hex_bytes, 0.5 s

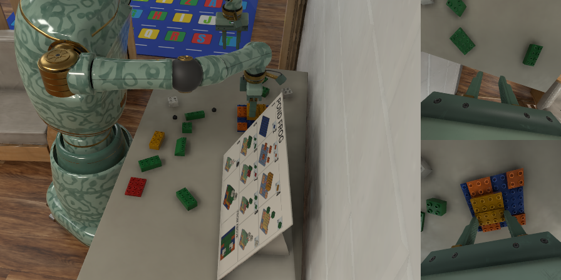R 138 1010 1145, 0 100 0, -4 0 -100, 57. L 74 937 1398, 0 100 -1, -100 0 4, 36. Base. Camera 1790, 0 71 70, 100 0 0

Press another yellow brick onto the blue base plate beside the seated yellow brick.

7FE7F68A780080080093D800800800800800800ACE800800800
